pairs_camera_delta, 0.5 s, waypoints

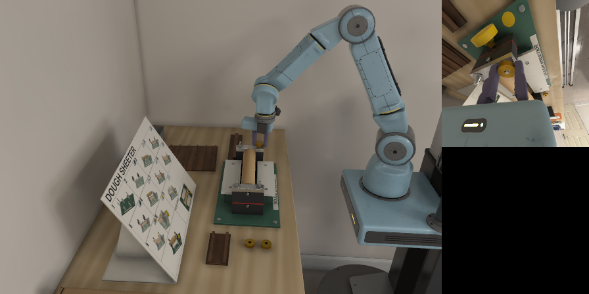R 149 -13 1335, 2 86 50, 94 15 -30, 27. Base. Camera 783, -1 -87 -50

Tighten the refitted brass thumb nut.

position x=-12 y=+4 z=-8 rotation rx=+1.1 ry=+54.4 rz=+31.8 grip=-10 | base forward=+0 left=+0 turn_left=+0.0
